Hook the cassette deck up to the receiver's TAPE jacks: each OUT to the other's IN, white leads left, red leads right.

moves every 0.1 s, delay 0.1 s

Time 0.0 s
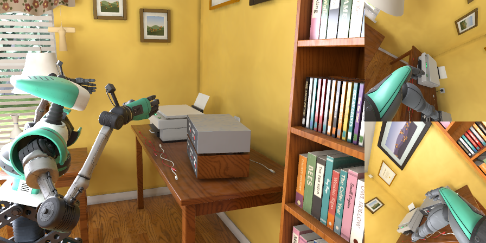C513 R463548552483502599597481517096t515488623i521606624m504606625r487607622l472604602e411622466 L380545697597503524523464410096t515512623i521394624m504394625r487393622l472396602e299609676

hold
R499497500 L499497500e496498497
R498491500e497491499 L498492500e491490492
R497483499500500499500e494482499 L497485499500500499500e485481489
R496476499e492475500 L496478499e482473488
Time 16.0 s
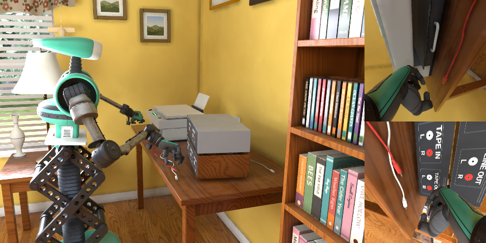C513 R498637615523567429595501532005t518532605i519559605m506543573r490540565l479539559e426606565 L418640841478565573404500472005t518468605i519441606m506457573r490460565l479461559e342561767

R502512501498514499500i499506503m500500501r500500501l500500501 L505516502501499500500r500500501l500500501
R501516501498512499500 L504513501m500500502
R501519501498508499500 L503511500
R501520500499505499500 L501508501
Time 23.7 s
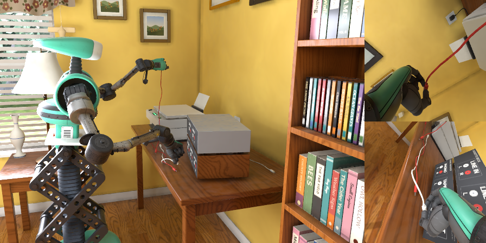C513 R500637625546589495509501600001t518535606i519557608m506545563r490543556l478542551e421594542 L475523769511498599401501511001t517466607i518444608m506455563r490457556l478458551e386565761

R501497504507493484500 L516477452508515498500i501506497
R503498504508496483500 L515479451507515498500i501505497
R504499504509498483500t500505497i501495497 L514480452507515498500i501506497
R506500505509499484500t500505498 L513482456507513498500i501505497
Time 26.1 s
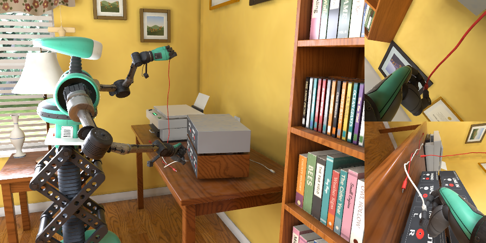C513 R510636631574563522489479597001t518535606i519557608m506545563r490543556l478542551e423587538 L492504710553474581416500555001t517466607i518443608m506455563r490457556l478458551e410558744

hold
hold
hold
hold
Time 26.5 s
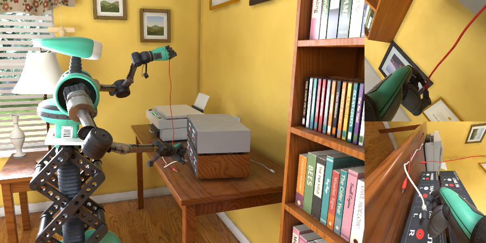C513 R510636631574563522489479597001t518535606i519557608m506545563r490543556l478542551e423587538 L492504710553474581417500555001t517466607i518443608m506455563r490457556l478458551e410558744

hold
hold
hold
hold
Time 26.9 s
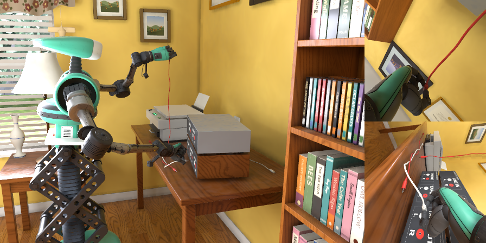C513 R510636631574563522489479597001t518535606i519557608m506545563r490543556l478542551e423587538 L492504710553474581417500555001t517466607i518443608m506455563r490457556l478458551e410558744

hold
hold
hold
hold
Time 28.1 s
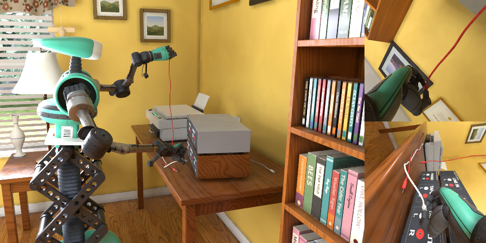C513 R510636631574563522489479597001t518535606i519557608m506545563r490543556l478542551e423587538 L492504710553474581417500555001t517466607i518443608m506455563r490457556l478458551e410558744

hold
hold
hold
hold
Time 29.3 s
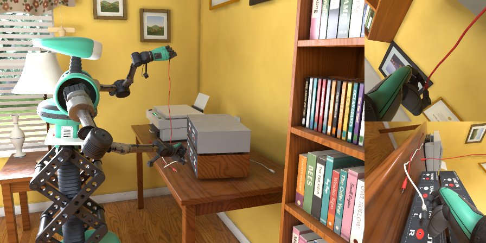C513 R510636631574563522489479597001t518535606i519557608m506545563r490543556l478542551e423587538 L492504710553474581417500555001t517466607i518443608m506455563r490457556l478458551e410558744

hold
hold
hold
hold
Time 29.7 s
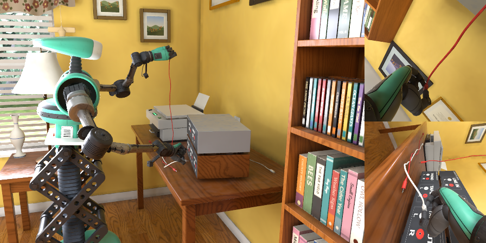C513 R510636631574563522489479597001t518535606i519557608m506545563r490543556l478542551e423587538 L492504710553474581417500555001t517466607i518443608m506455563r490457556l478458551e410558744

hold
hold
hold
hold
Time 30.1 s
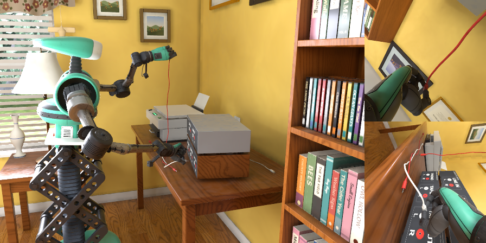C513 R510636631574563522489479597001t518535606i519557608m506545563r490543556l478542551e423587538 L492504710553474581417500555001t517466607i518443608m506455563r490457556l478458551e410558744

hold
hold
hold
hold
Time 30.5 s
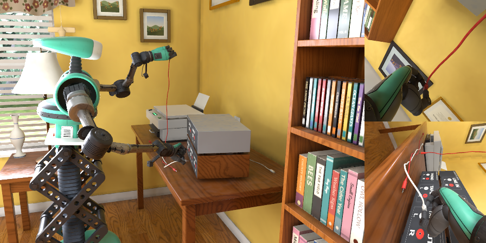C513 R510636631574563522489479597001t518535606i519557608m506545563r490543556l478542551e423587538 L492504710553474581417500555001t517466607i518443608m506455563r490457556l478458551e410558744

hold
hold
hold
hold
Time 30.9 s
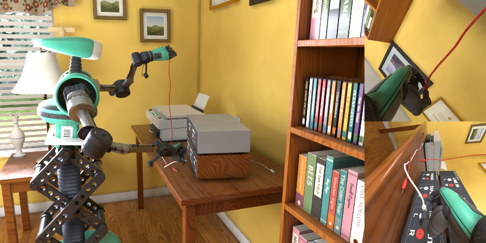C513 R510636631574563522489479597001t518535606i519557608m506545563r490543556l478542551e423587538 L492504710553474581417500555001t517466607i518443608m506455563r490457556l478458551e410558744

R501501501
R503502502
R506504503500500501500
R509505503500499502500t499504498i500496498m500500501l500500501
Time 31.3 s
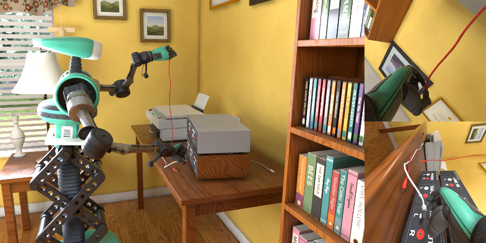C513 R511637632574563522489479597001t518535606i519557608m506545563r490543556l478542551e424588539 L492504710553474581417500555001t517466607i518443608m506455563r490457556l478458551e410558744

R511506503500499503500r500500501
R511505504500499502500
R508503503500499501500t500504498
R506501502
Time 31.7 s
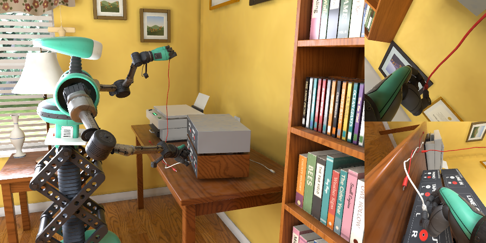C513 R515639634572565523488479597001t517535606i518557608m506545563r490542557l478542552e426591543 L492504710553474581417500555001t517466607i518443608m506455563r490457556l478458551e410558744

R504500500
R503499500
R503499500
R503500501
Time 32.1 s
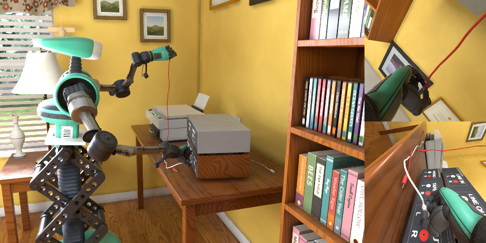C513 R517640634572566523488479597001t517535606i518557608m506545563r490542557l478542552e427591544 L492504710553474581417500555001t517466607i518443608m506455563r490457556l478458551e410558744

R503500501
R503499500
hold
R502500500m500500501
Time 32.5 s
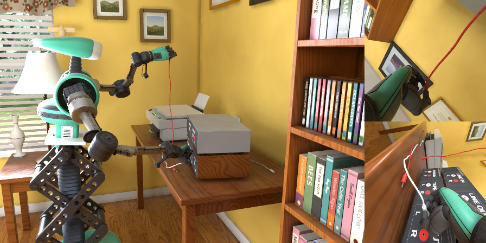C513 R518640634572566523488479597001t517535606i518557608m506545563r490542557l478542552e427592545 L492504710553474581417500555001t517466607i518443608m506455563r490457556l478458551e410558744

Rt501505497i501495497
Rt500506497i501494497m500500499r500500499
Rt500507497i501493497l501500499
Rt501508496i502492496r500501499
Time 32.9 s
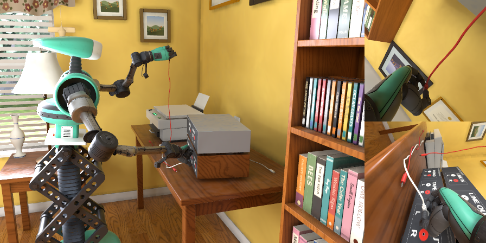C513 R518640634572566523488479597001t518535606i518557608m506545563r490542557l478542552e427592545 L492504710553474581417500555001t517466607i518443608m506455563r490457556l478458551e410558744

Rt501509496
hold
hold
hold
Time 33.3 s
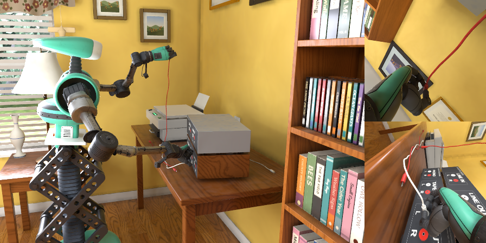C513 R518640634572566523488479597001t518535606i520557608m506545563r490543556l479542551e427592545 L492504710553474581417500555001t517466607i518443608m506455563r490457556l478458551e410558744

hold
R501500500499501501500t501511495i501489494
R501499501499502502500t502518490i503483489m500500501r500500501l500500501
R503499501t503523485i504479484
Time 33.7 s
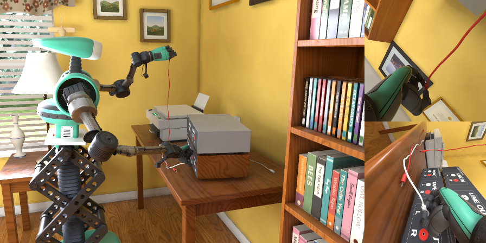C513 R518640634571567522489479597001t518535606i518557608m506545563r490543556l478542551e428591545 L492504710553474581416500555001t517466607i518443608m506455563r490457556l478458551e410558744

R505500500r499500500
R507500499t502524484m500501499
R509499499l500500499
R510500499i505478484r500500499
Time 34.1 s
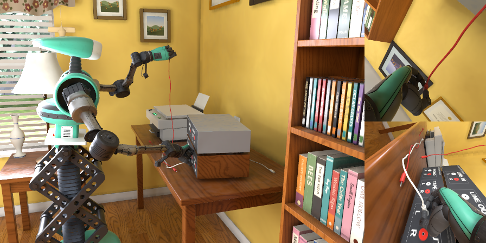C513 R519640634571567522490479597001t518535606i519557608m506545563r489543557l478542551e429591546 L491504710553474581417500555001t517466607i518443608m506455563r490457556l478458551e410558744

R511500499
R513499499
R515500499
R515500499
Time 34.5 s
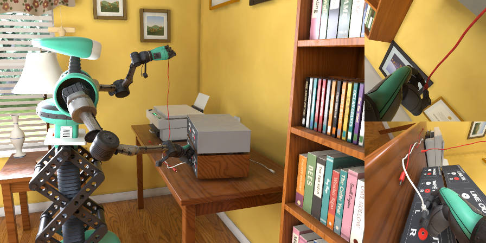C513 R520639634571567522489480597001t519535607i519557608m506545563r490543556l478542550e429592547 L491503710553474581417500555001t517466607i518443608m506455563r490457556l478458551e410558744

R513501499
R510501499
R507500499
R505500500
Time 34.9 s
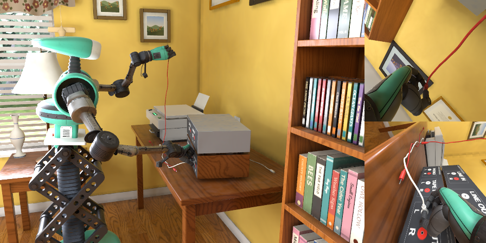C513 R520639634572565522489480597001t518535607i519557608m506545563r490543556l478541550e429592547 L491503710553474581417500555001t517466607i518443608m506455563r490457556l478458551e410558744

R504500500
R504500500
R504500500
hold
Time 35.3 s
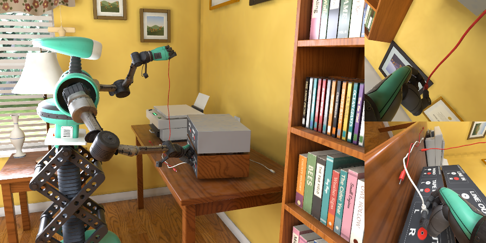C513 R520639634572566522489480597001t518535607i518557608m506545563r490543556l478541550e429592546 L491504710553474581416500555001t517466607i518443608m506455563r490457556l478458551e410558744

hold
hold
hold
hold
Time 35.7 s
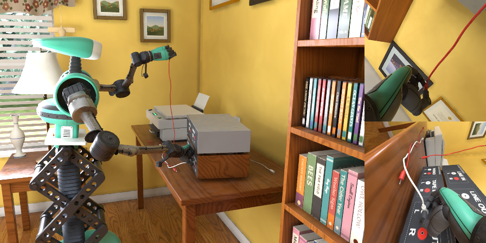C513 R520639634572566522489480597001t518535607i518557608m506545563r490543556l478541550e429592546 L491504710553474581417500555001t517466607i518443608m506455563r490457556l478458551e410558744

R502500500t501513493i502488493
R500500499t500500499i500499500
Rt500499500i498501500
R499500500t500498500i496502500
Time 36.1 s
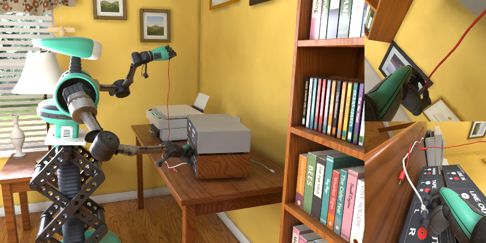C513 R520639634572566522490480597002t518535607i521557609m506545563r490543556l478542550e429592546 L492504710553474581416500555001t517466607i518443608m506455563r490457556l478458551e410558744

R495499499t500498500i499503499
R491499499t500497500i499503499
R492500499t500493500i498509499m500499504r500498503l501498502
Rt500493501m500498507r500498506l501498505
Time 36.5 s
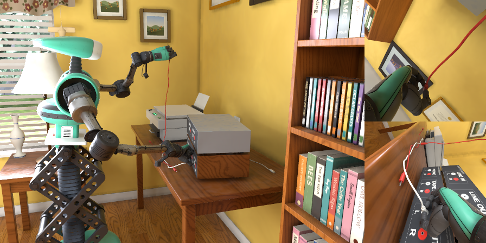C513 R518639634571567522490479597007t518531607i518560608m506545563r490543556l478542551e428591544 L492504710553474581417500555001t517466607i518443608m506455563r490457556l478458551e410558744

Rt500496500m500498507r500498506l500499504
Ri500502500m500499507r500500502l500501504
Rm500500505r500500502l500499504
R500500500r500501503l501499504
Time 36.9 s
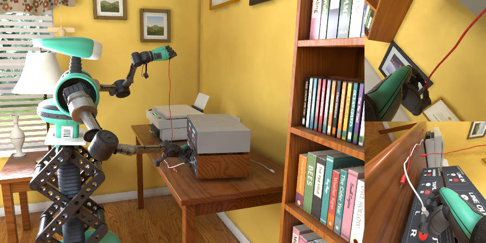C513 R518639634571567522490479597015t518526607i517568608m506543573r490541562l478540557e428591544 L492504710553474581417500555001t517466607i518443608m506455563r490457556l478458551e410558744

Rr500500502
Rr500500502
hold
Rr500500502
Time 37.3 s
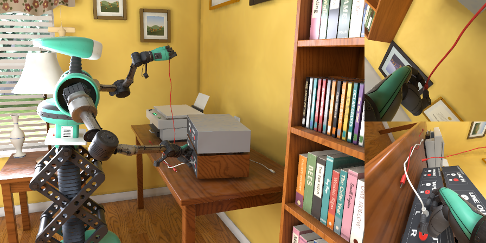C513 R518639634571567522490479597015t518526607i517568608m506543574r490541565l479539559e428591544 L492504710553474581417500555001t517466607i518443608m506455563r490457556l478458551e410558744

hold
hold
hold
hold
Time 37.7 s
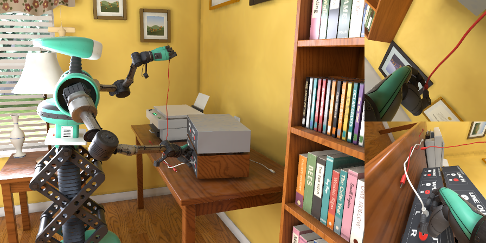C513 R518639634571567522490479597015t518526607i517568608m506543574r490541566l479539559e428591544 L492504710553474581417500555001t517466607i518443608m506455563r490457556l478458551e410558744

hold
hold
hold
hold
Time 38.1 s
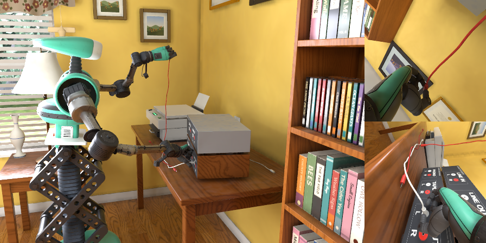C513 R518639634571567522490479597015t518526607i517568608m506543574r490541566l479539559e428591544 L492504710553474581417500555001t517466607i518443608m506455563r490457556l478458551e410558744

hold
hold
hold
hold
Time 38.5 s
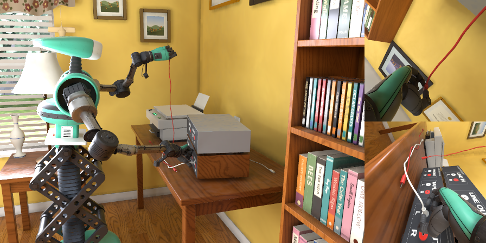C513 R518639634571567522490479597015t518526607i517568608m506543574r490541566l479539559e428591544 L492504710553474581417500555001t517466607i518443608m506455563r490457556l478458551e410558744

hold
hold
hold
hold
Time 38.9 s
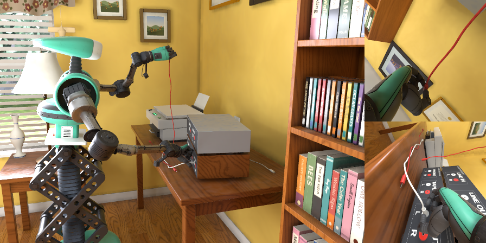C513 R518639634571567522490479597015t518526607i517568608m506543574r490541566l479539559e428591544 L492504710553474581417500555001t517466607i518443608m506455563r490457556l478458551e410558744

hold
hold
hold
hold
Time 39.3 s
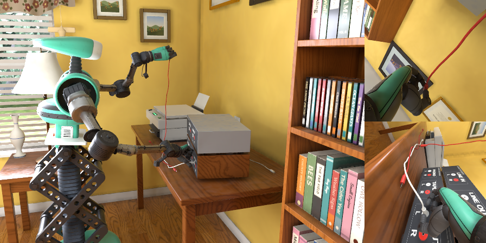C513 R518639634571567522490479597015t518526607i517568608m506543574r490541566l479539559e428591544 L492504710553474581417500555001t517466607i518444608m506455563r490457556l478458551e410558744

hold
hold
hold
hold
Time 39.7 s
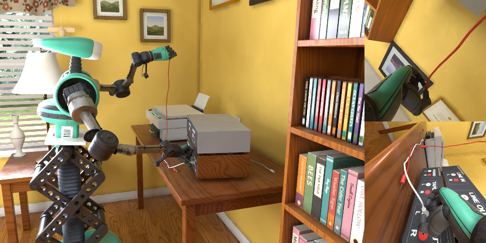C513 R518639634571567522490479597015t518526607i517568608m506543574r490541566l479539559e428591544 L492504710553474581417500555001t517466607i518444608m506455563r490457556l478458551e410558744

hold
hold
hold
hold
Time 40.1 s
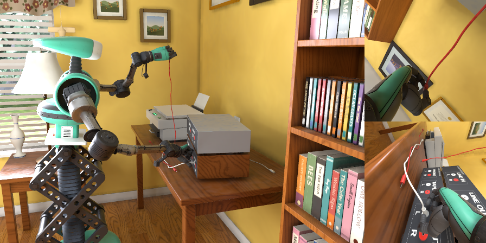C513 R518639634571567522490479597015t518526607i517568608m506543574r490541566l479539559e428591544 L492504710553474581417500555001t517466607i518443608m506455563r490457556l478458551e410558744

hold
hold
hold
hold
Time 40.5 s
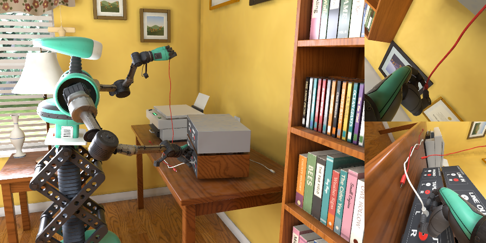C513 R518639634571567522490479597015t518526607i517568608m506543574r490541566l479539559e428591544 L492504710553474581417500555001t517466607i518443608m506455563r490457556l478458551e410558744

hold
hold
hold
hold
